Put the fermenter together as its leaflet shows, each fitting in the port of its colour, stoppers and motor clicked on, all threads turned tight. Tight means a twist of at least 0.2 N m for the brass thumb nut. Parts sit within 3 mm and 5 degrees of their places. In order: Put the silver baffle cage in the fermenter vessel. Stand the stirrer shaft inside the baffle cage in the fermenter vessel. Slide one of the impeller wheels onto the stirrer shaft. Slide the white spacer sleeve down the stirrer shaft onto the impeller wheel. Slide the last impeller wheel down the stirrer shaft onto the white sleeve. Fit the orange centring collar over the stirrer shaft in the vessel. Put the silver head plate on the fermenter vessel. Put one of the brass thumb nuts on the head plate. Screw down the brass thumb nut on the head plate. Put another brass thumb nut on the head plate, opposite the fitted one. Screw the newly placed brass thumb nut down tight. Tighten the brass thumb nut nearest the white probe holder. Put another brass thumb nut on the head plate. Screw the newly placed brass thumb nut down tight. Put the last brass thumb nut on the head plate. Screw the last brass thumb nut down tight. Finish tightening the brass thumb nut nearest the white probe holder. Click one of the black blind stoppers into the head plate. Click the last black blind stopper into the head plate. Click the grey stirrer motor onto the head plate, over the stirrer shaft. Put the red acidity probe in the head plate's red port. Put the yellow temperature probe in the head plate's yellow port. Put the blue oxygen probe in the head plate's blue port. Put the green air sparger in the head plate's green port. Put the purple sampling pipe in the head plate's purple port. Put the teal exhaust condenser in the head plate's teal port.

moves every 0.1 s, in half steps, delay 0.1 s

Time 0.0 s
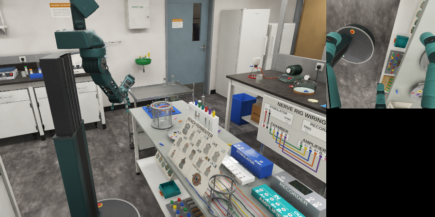C522 R419670674500600500600500505148t500416653i573542653m427542653e422625612

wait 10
R500494500500504500500t500506500i495497500m505497500
R500490500500510500500t500512500i490494500m510494500
R500490500500518500500t500511500i490494500m510494500
R499492498500522500500t500509500i491495500m509495500
R499498498500518500500t500506500i491495500m509495500
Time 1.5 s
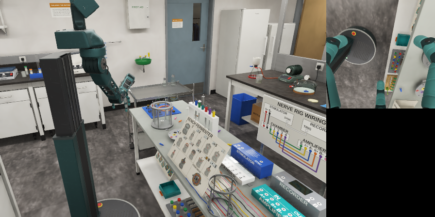C522 R419669674500600500600500493126t500428653i562536653m438536653e422626610

R500506500500512500500t500505500i491495500m509495500
Rt500505500i491495500m509495500
Rt500507500i491495500m509495500
Rt500508500i491495500m509495500
Rt500508500i490494500m510494500
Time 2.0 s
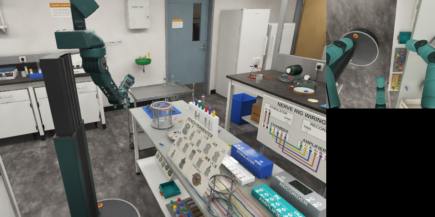C522 R419669674500600500599500488099t500439653i548528653m452528653e421627609

Rt500508500i490494500m510494500
Rt500508500i490494500m510494500
Rt500508500i490494500m510494500 B501500498
Rt500508500i489494500m511494500 B502500496
Rt500511500i489494500m511494500 B503500494
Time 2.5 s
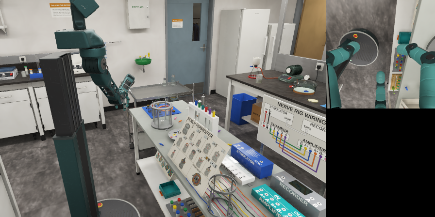C522 R420669674500600500599500488068t500451653i534519653m466519653e422627609

Rt500512500i489493500m511493500 B504500492
Rt500513500i489493500m511493500 B505500490
Rt500513499i488493499m512493499 B506500488
Rt500513499i488493499m512493499 B507500487
Rt500513500i490494500m510494500 B508500486
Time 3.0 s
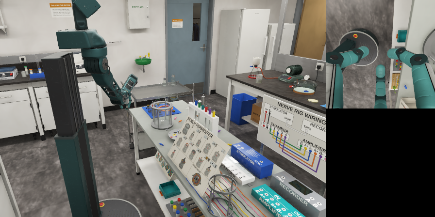C522 R427669673500600500599500484029t500470652i517510653m483510653e427627608

Rt500512500i495497500m505497500 B508500484
Rt500512500i496498500m504498500 B509500483
Rt500502499i495497498m505497498 B509500483
Rt500510494i483490490m517490490 B509500483
Rt500503500i501500500m499500500 B509500482
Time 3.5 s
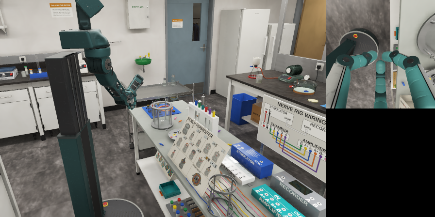C522 R439669670500600500598500478004t500484651i507504651m493504651e434627606

Rt500502502i504502502m496502502 B509500482
B509500483
Rt500503498i495497497m505497497 B509500484
Rt500502500i501500500m499500500 B508500485
B507500486
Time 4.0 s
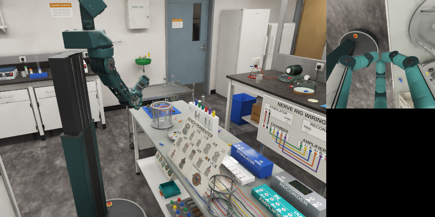C522 R450669667500600500596500472003t500489651i507504651m493504651e442627603

B507500487
B506500488
B505500490
B504500493
B503500495
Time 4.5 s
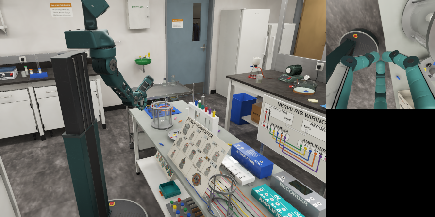C522 R458669665500600500595500468007t500488652i510506652m490506652e447627601

B502500497
hold
B501500499
B501500498
B502500496
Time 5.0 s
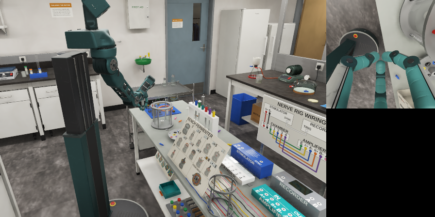C522 R459669664500600500594500467007t500488652i510506652m490506652e448627600

B503500494
B504500493
B504500492
B504500492
B504500492
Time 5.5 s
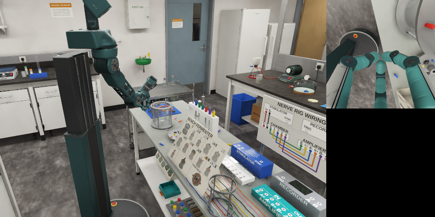C522 R464669662500600500594500465007t500488652i510506652m490506652e451627599

B504500492
B504500492
B504500493
B503500495
B502500497
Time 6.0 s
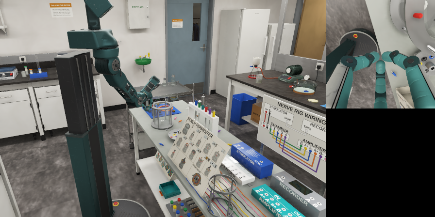C522 R469669660500600500593500462007t500488652i510506652m490506652e454627597

hold
hold
hold
hold
hold
hold
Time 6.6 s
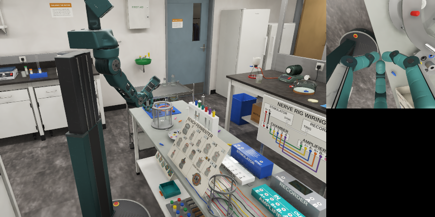C522 R469669660500600500593500462007t500488652i510506652m490506652e454627597

hold
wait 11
R501496497500506500500
R503492492500512500500
R505492487500522500500
R508496483500532500500
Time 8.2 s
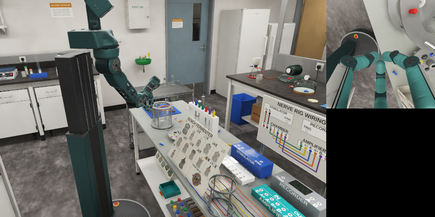C522 R469668659500600500590500457007t500488652i510506652m490506652e454628595

R508498481500536500500
R509498478500538500500
R509498478502538499500
R509498478502538499500
R509498478500538500500
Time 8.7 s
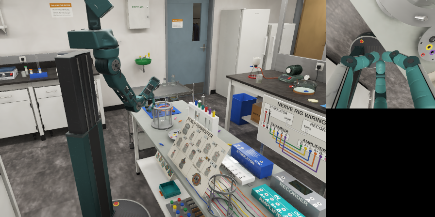C522 R472668654500600500571500429007t500488652i510506652m490506652e451633588

R509498478500538500500
R510498475500538500500
R510496475502538499500
R510496475502538499500
R510498475500538500500
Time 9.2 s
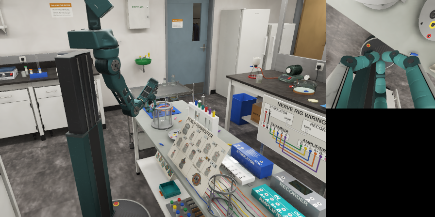C522 R474667648500600501541501409007t500488652i510506652m490506652e448637580

R511498473500538500500
R511498473500538500500
R512496470500538500500
R515496466499538498500
R519496456501538497500
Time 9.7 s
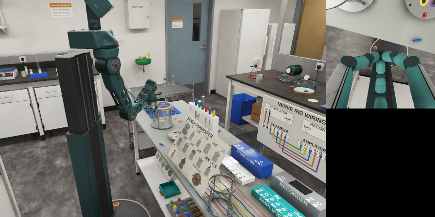C522 R478666640500600501507501400007t500488652i510506652m490506652e445640573

R523494445502538499500
R528492429502538499500
R536492417499538498500
R540492406499536498500
R542490403501534497500
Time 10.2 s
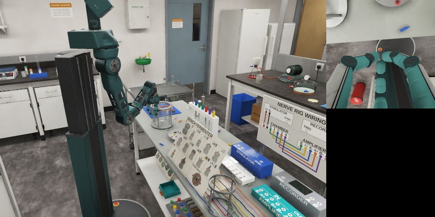C522 R485664622502600502472503404007t500488653i510506652m490506652e441643563

R543490400501534497500
R542490401498534496500
R542490401498534496500
R544488402499536498500
R544488402499536498500
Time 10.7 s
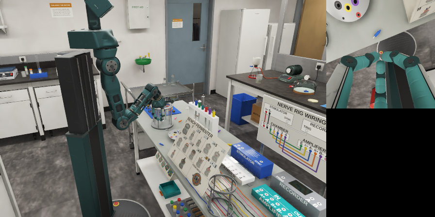C522 R497661596505600503443505418007t500488652i510506652m490506652e437644555

R543490400498534496500
R543490400498528496500
R543490400498520496500
R544490402
R544490402496498497500
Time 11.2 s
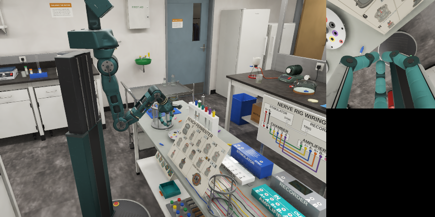C522 R508658569508600502424507435007t500488652i510506652m490506652e440644552

R543490404498484496500
R540490411499474498500
R532492423499470498500
R526494439499472498500
R517500461499478498500
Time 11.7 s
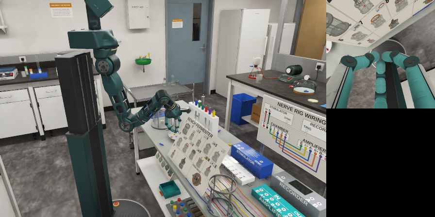C522 R518656546510599503438508422007t500488652i510506652m490506652e453641544

R509506478500486500500
hold
R502502499
hold
hold
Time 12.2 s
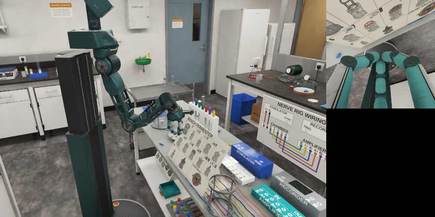C522 R520657542510599504445509417007t500488652i510506652m490506652e455640542

B501500499
B505500491
B512500477
R501502497 B521499459
B529499445
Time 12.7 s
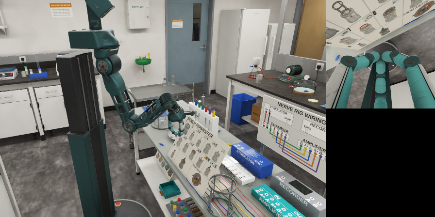C522 R523656535510599503440509421007t500488652i510506652m490506652e458640538

B535498436
B537498431
B538498429
R497498499 B536498434
B531498443
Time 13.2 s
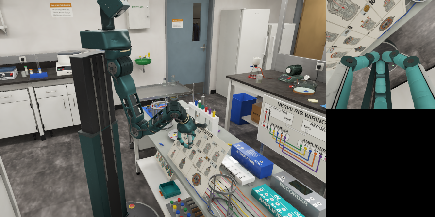C522 R533657500510599501422509438007t500488652i510506652m490506652e471640520

B524499455
B515499471
hold
R496498506
hold
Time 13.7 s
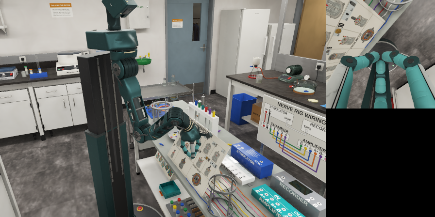C522 R534657487510599500417509445007t500488652i510506652m490506652e474640513

hold
hold
hold
hold
hold
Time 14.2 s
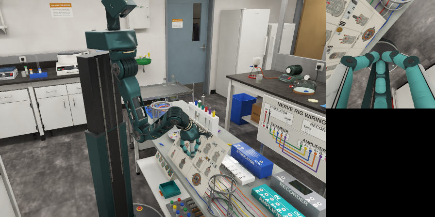C522 R534657487510599500417509445007t500488652i510506652m490506652e474640513

hold
R512498492
R529498477
R553502457500498500500
R573508443
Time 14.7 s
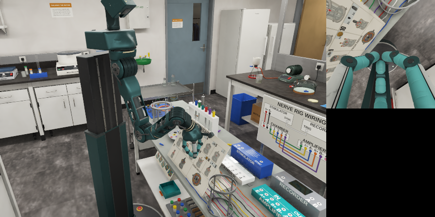C522 R540657483510599500417509445007t500488652i510506652m490506652e478638509

R583510437500498500500
R586510435499496498500
R585510436
R580512440497496499500
R562514453
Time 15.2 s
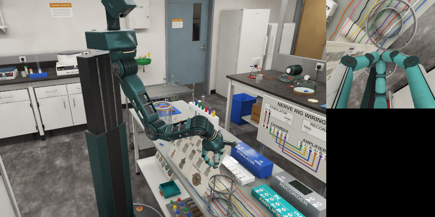C522 R562660466509600501419508442007t500488652i510506652m490506652e495626496

R542516467
R520518482
R506516495
R500510500
R500504500499500498500
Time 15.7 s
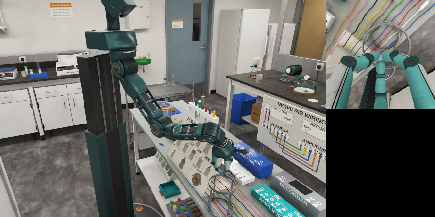C522 R568664462510600500419508442007t500488652i510506652m490506652e498622493

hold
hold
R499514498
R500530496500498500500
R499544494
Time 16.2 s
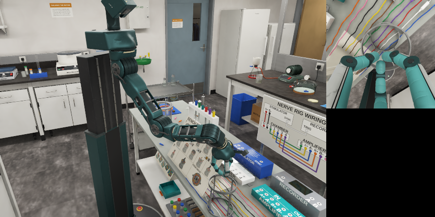C522 R568668461510599500419508441007t500488652i510506652m490506652e498622493

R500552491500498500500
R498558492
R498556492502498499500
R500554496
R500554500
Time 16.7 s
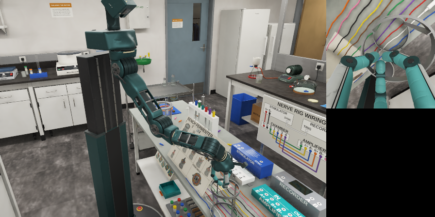C522 R568682459510599501420509440006t500488652i510506652m490506652e498621492

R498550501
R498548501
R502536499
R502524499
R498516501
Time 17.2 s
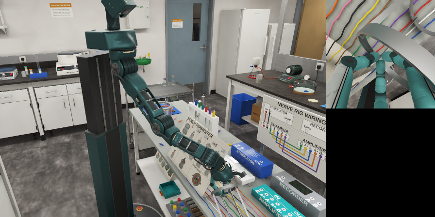C522 R568692459511599500420509440004t500488652i510506652m493504650e500619490

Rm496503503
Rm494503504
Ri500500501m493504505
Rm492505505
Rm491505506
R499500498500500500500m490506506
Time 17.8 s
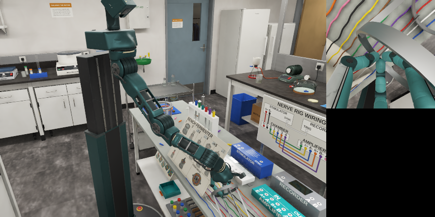C522 R567693459511599500420509440003t500488653i510506653m494503650e500619491

R496494491496502500500m489507506
R495492485493504499500m488507505
R498494481490504498500
R502498481489504496500
R507498481488504497500i501501499
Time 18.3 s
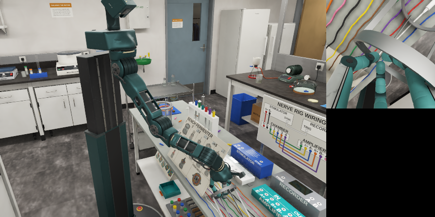C522 R567692455513599491419505442010t500488653i510506653m485508654e497623493

R507496481488504497500m497502501
R506496484488504497500m500500501
R506494484488504497500m503498499
R506494484488504497500m506496497
R506492484488504497500
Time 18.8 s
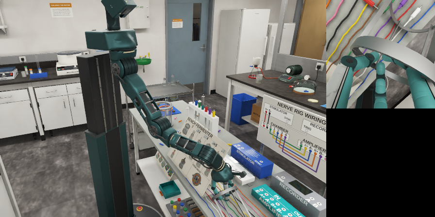C522 R569690450515597479417501445011t500488653i511506652m485508655e496624495

R504494485488504497500i500500501m504498498
R504494485487504495500
R504496485487504495500
R505494487489504496500
hold
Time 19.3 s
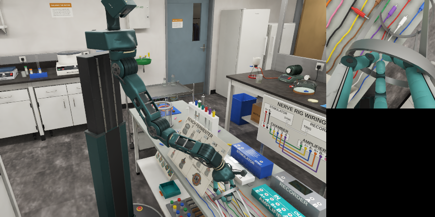C522 R570689446517593468415498448008t500488653i511506653m489506653e495626497

hold
R500500500498500501500
hold
hold
R496500497501496502500
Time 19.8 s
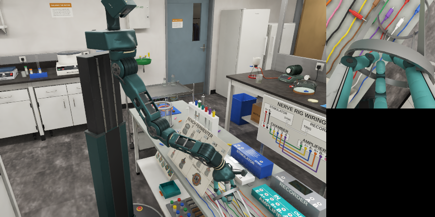C522 R570689446517593466414497448008t500488653i511506653m489506653e495626498

R496500495503492505500
R498498492505492506500i499500499
R502496490506494504500
R504496489504496503500
R505496487501496502500
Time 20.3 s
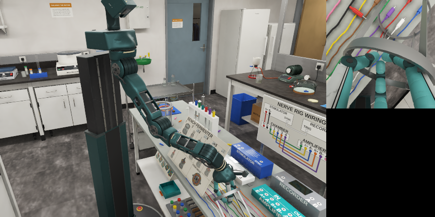C522 R570688444516594470418496443007t500488653i510506652m489506653e497623494

R505498487499496503500
R504498485496496502500
R504500485496496500500
R506500484496496500500i501500501
R506500484493496499500
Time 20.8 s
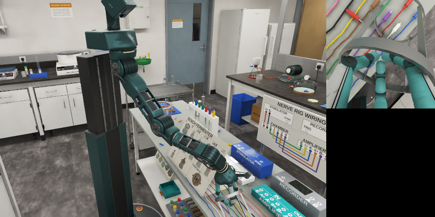C522 R571688440516594468420493440007t500488653i510506652m489506653e500619490

R506500484492498497500
R506500484490498498500
R506500484489500496500
R506502488488500494500
R505506491486500493500
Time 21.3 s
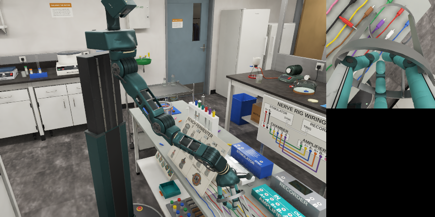C522 R573688435519590460420490440008t500488653i510506653m489506653e500619490

R505504491485500492500
R503504492485500492500
R503502492485500492500
R503502492486500493500
R503502492486500493500
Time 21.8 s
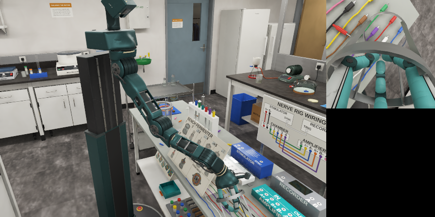C522 R574689433525582449420488442008t500488653i510506653m489506653e497623494

R504502494486500493500
R502502495488500494500
R504500494491500495500
R502502495491500495500
R502502495491498495500
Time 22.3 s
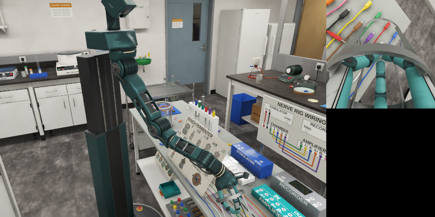C522 R575689431529575440419486443008t500488653i510506653m489506653e495625496

hold
hold
hold
Rt500490500i510506500m490506500
hold
Ri510506499m492505500
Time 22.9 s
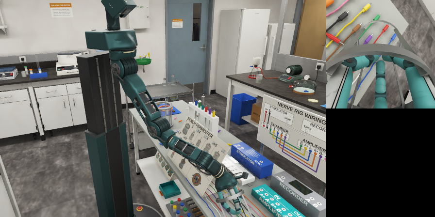C522 R575689430530573439419486443016t500484653i514508653m485508653e495626496

R500500500t500496500i511506499
Rt500495500i513507500m496503500
Rt500493500i514508502m493504500
Rt500491501i515509505m489506501
Rt500488502i512507505m485509502
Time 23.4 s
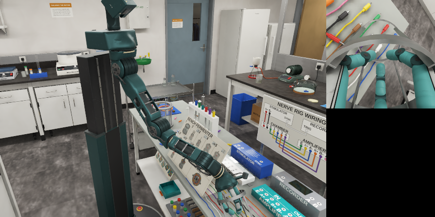C522 R575689430530573439419486443022t500482651i519511651m485509651e495626496

Rt500484503i510506505m484509503
Rt500482504i506504504m482510504
hold
hold
Rt500511497i496498496m502499499
